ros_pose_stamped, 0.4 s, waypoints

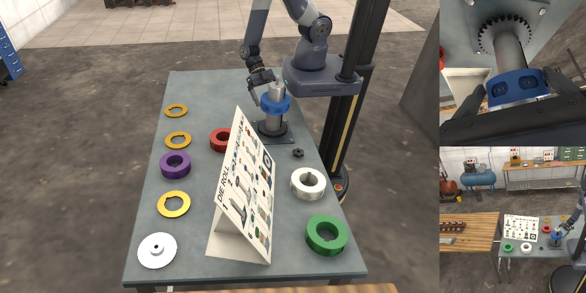R 276 216 151, -33 65 -68, -89 -45 0, 107. Base. Camera 495 1277 815, 0 -76 -65, -100 3 -4
pose: {position: {x: 0.2758, y: 0.2159, z: 0.1507}, orientation: {x: -0.780, y: 0.483, z: 0.338, w: 0.210}}
gripper: {position: 0.1072}
base: {forward: 0.0000, left: 0.0000, turn_left: 0.000}

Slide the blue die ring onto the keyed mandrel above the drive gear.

pose: {position: {x: 0.2750, y: 0.2209, z: 0.0787}, orientation: {x: -0.779, y: 0.484, z: 0.338, w: 0.211}}
gripper: {position: 0.1005}
base: {forward: 0.0001, left: 0.0000, turn_left: 0.000}
